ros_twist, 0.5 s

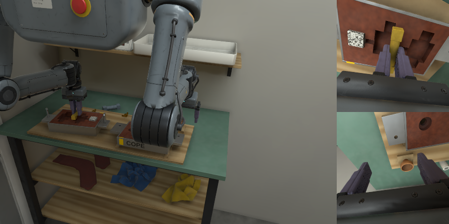R 276 -247 160, 30 0 -95, 0 100 0, 94. L 282 252 88, 0 1 -100, -19 98 1, 15. Base. Camera -600 -371 651, 86 19 -47, 24 -97 5

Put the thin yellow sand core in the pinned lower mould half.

right_twist: {linear: {x: 0.000, y: 0.000, z: 0.000}, angular: {x: 0.00, y: 0.00, z: 0.00}}
right_gripper: {position: 0.094}
left_twist: {linear: {x: 0.000, y: -0.026, z: -0.012}, angular: {x: -0.01, y: 0.01, z: -0.09}}
left_gripper: {position: 0.000}
cmd_vel: {linear: {x: 0.000, y: 0.000}, angular: {z: 0.000}}
